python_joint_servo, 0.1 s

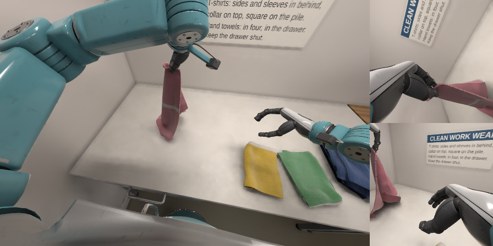R joints 55 79 -65 125 65 -21 58, 459 -212 1042, 11 65 -75, 97 8 21, 50, tips 15 14 124, 21 79 125, 4 80 125. L joints 105 21 -79 106 48 -113 61, 523 120 1201, 19 42 -89, -98 4 -19, 2, tips 14 -37 125, 21 -53 126, 4 -55 126. Torso joints 345. Base. Head 10 50. Camera 131 14 1396, 63 11 -77, 18 -98 0
right.servo_j([0.964, 1.385, -1.128, 2.177, 1.132, -0.360, 1.011])
right.gripper.move(0.050)
right.move_thumb(0.015, 0.014, 0.124)
right.move_index(0.021, 0.079, 0.125)
right.move_middle(0.004, 0.080, 0.125)
left.servo_j([1.836, 0.375, -1.375, 1.855, 0.833, -1.968, 1.064])
left.gripper.move(0.002)
left.move_thumb(0.014, -0.037, 0.125)
left.move_index(0.021, -0.053, 0.126)
left.move_middle(0.004, -0.055, 0.126)
torso.move(0.345)
base.move(0.000, 0.000, 0.000)
head.move(0.176, 0.873)

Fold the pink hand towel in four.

right.servo_j([0.968, 1.389, -1.126, 2.183, 1.134, -0.364, 1.014])
left.servo_j([1.980, 0.344, -1.429, 1.847, 0.960, -1.997, 1.116])
left.gripper.move(0.000)
left.move_thumb(0.020, -0.078, 0.104)
left.move_index(0.019, -0.028, 0.112)
left.move_middle(0.005, -0.041, 0.118)
torso.move(0.343)
